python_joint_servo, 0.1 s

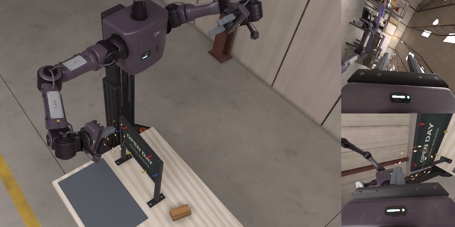R joints -1 100 -6 66 32 115 21, 409 -488 479, -1 92 -39, 0 -39 -92, 0. L joints 119 27 -81 68 -4 52 -127, 523 -87 808, -10 -99 4, 40 0 91, 54. Torso joints 842. Camera 1046 -976 1516, -39 52 -76, 73 67 8
right.servo_j([-0.024, 1.742, -0.111, 1.157, 0.558, 2.015, 0.374])
right.gripper.move(0.000)
left.servo_j([2.072, 0.469, -1.417, 1.188, -0.071, 0.915, -2.209])
left.gripper.move(0.054)
torso.move(0.842)

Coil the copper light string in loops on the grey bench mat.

right.servo_j([-0.024, 1.764, -0.144, 1.151, 0.568, 2.014, 0.349])
left.servo_j([2.073, 0.467, -1.417, 1.184, -0.072, 0.917, -2.208])
torso.move(0.841)
